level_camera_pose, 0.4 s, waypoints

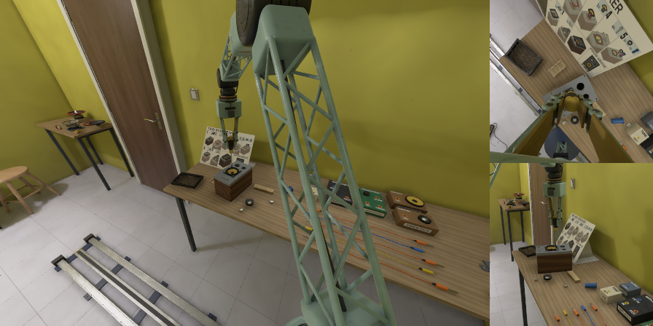R -83 413 861, 0 100 0, 96 0 29, 30. Base. Head -24 32. Camera 722, 0 54 84, 100 0 0
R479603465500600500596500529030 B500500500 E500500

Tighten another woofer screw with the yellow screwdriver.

R480604465500600500595500470022
